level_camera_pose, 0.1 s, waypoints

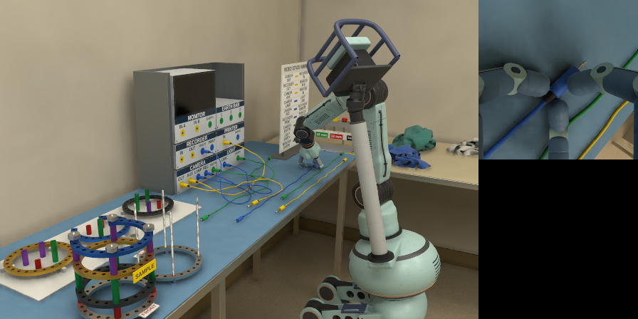R 343 598 1960, 30 81 50, 95 -30 -8, 19, tips 0 -17 132, 15 9 132, -15 9 132. Base. Camera 606, 0 28 96, 100 0 0
R586650740530581550595470492019t500500500i500500500m500500500 B500500500

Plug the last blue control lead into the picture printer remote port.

R586650740530581550595469492008t500505501i496498501m505497500 B500499500
